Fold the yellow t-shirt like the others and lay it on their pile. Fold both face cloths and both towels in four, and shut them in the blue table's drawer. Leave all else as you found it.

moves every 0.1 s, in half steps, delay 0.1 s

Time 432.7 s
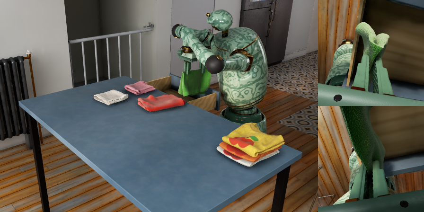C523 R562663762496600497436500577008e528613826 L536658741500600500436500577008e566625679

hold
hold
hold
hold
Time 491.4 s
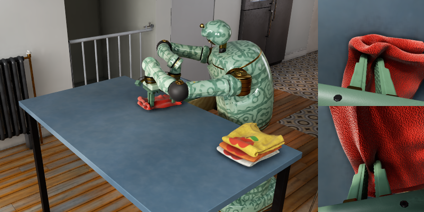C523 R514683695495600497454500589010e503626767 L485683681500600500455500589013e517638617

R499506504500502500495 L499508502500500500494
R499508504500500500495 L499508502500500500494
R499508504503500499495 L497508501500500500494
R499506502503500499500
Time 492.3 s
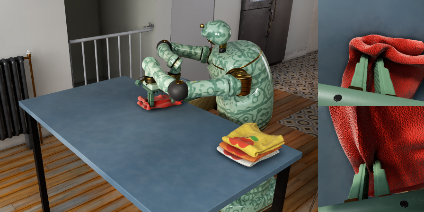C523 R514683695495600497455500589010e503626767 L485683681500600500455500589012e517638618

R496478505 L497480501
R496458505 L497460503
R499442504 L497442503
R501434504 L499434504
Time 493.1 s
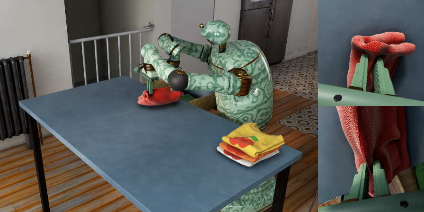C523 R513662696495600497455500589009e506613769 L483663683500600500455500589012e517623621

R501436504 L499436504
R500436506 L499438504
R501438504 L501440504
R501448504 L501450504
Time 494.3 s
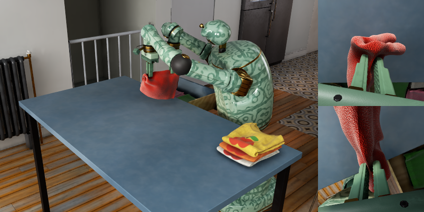C523 R512642698495600498455500589009e511601770 L483643684500600500455500589012e520610626

hold
hold
hold
hold
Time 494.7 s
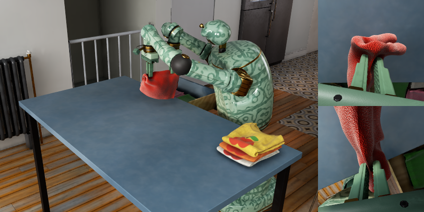C523 R512642698495600498455500589009e511601770 L483643684500600500454500589012e520610626

hold
hold
hold
hold
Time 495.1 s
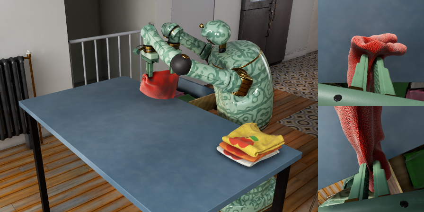C523 R512642698495600498455500589009e511601770 L483643684500600500454500589012e520610626

hold
hold
hold
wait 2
B498499500
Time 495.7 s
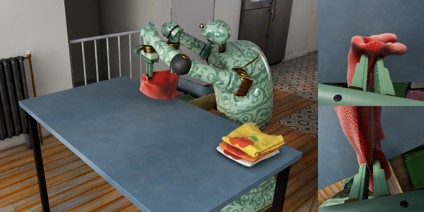C523 R512642698495600498455500589009e511601770 L483643684500600500454500589012e520610626

B492495501
B481488501
B469481502
B459474504
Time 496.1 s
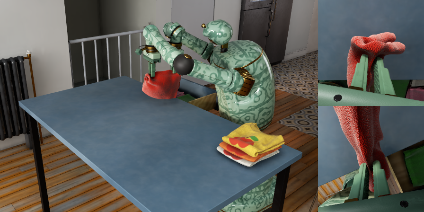C523 R519643703496600498455500589009e518601775 L490644689500600501455500589012e527610631

B453469505
B449468503
L502498501 B448469502
B450470503
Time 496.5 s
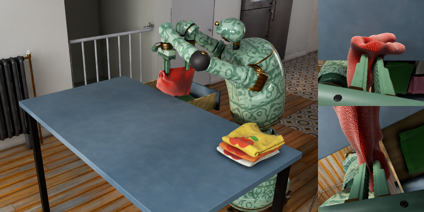C523 R540642717495600498453500588009e538601789 L510643703500600500453500588012e548610645

R503498499 B455473503
B462478502
B471483501
B482489501
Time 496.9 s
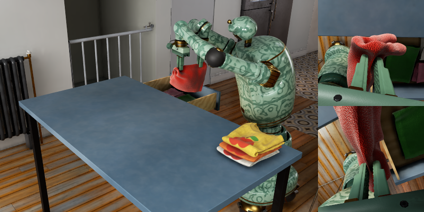C523 R556642728495600497453500588009e553601800 L527643714500600500453500588012e564610656

B494495501
B499492500
B499482501
B497469503
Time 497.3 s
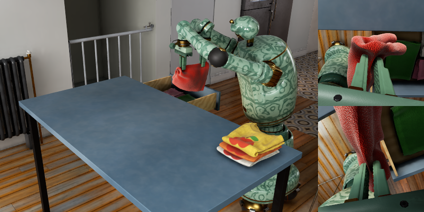C523 R557643731495600498453500588009e554601804 L527644717500600501453499588012e566610660

B495458503
B494450504
B494445505
B494441505
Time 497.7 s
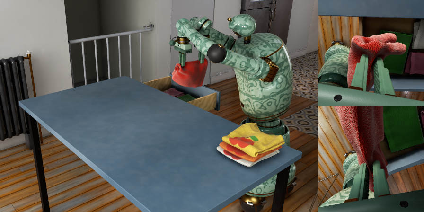C523 R557642751495600498452500588009e553601824 L528643737500600500452500588012e567610680

B494440504
B494442504
B495447504
B495454504
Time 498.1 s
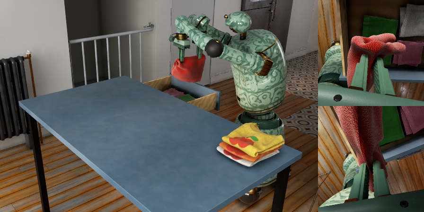C523 R557642773495600497451500587009e552601842 L528643758500600500451500587012e567610698

B496463503
B497474502
B499486501
hold
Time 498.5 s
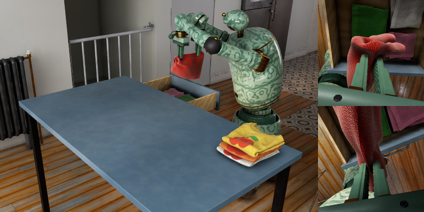C523 R556642787495600497450500587009e551601859 L528643772500600500450500587012e568610715

hold
L501498498
hold
hold
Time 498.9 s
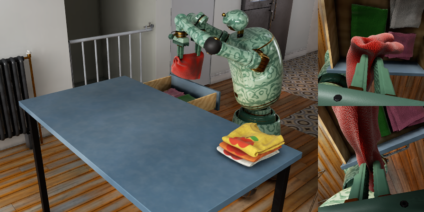C523 R556642786495600497450500587009e551601858 L528643771500600500450500587012e568610715

hold
hold
hold
hold
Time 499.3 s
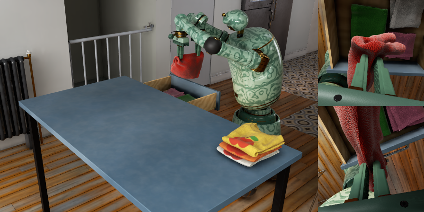C523 R556642786495600497450500587009e551601858 L528643771500600500450500587012e568610715

hold
hold
hold
hold
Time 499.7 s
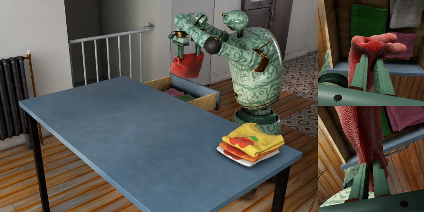C523 R556642786495600497450500587009e551601858 L528643771500600500450500587012e568610715

hold
hold
hold
hold
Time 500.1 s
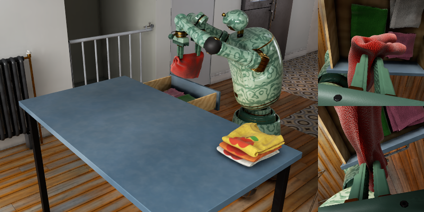C523 R556642786495600497450500587009e551601858 L528643771500600500450500587012e568610715

R493508502500496500500 L494508500500496500500
R481518507500494500500 L485518500500494500500
R470530509500492500500 L473530498500492500500
R461536511500490500500 L467536498500488500500
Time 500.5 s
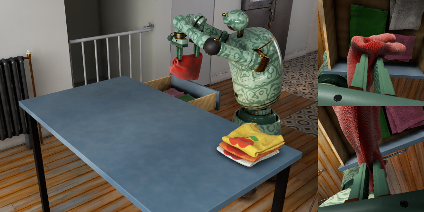C523 R553645787495600497448500585009e551603859 L525646771500600500448500585012e567611715

R458540512500488500500 L465540499499486502500
R458540514500486500500 L465542499499488502500
R458540514500486500500 L465540497499488502500
R458540512500488500500 L465538497499488502500
